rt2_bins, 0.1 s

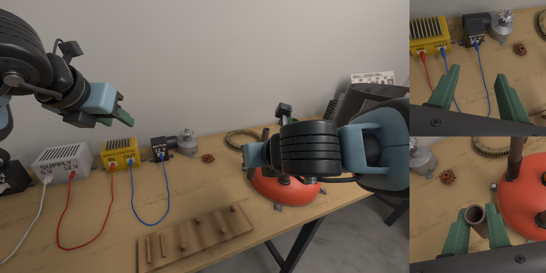R 591 -133 172, 77 6 -64, 8 -100 0, 21. L 598 200 273, 68 -11 -72, -13 -99 3, 46. Base. Camera 245 -1 436, 86 -1 -50, -1 -100 0

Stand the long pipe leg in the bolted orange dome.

0 140 115 134 128 128 133 255 131 124 120 128 134 133 148 128 128 128
